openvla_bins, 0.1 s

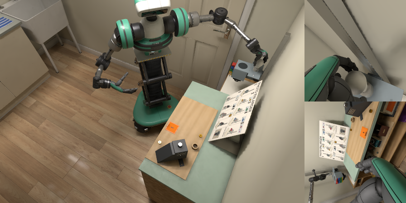R -137 -131 1293, 85 -51 13, 49 86 16, 96, tips 15 -12 123, 21 106 124, 4 106 125, -13 107 122, -28 104 102. L 799 -289 1471, 15 64 76, -92 37 -13, 62, tips 15 -9 124, 24 -85 126, 6 -86 126, -10 -40 66, -22 -39 60. Base. Camera 2064, -4 -59 -81

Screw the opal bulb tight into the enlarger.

128 128 128 128 128 128 255 128 128 128 128 128 128 128 128 128 128 128 128 128 128 128 128 128 128 124 112 108 163 128 128 128 128 128 128 128 128 128 128 128 128 128 128 128 128 128 128
